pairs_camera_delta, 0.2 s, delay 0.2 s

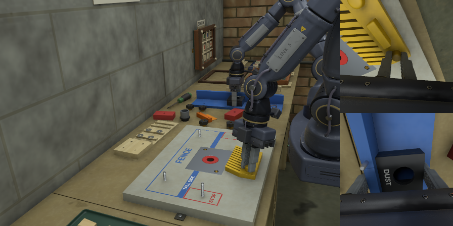R 319 -60 1459, 6 94 35, -39 35 -85, 88. L 217 146 845, -8 96 26, 52 26 -82, 16. Base. Camera 503, -6 -93 -35

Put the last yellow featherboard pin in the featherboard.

R: position x=+0 y=-1 z=+0 rotation rx=+0.1 ry=+0.0 rz=+0.1 grip=-10 | L: position x=+0 y=+1 z=+0 rotation rx=-0.1 ry=+0.1 rz=-0.1 grip=+13 | base forward=+0 left=+0 turn_left=+0.0
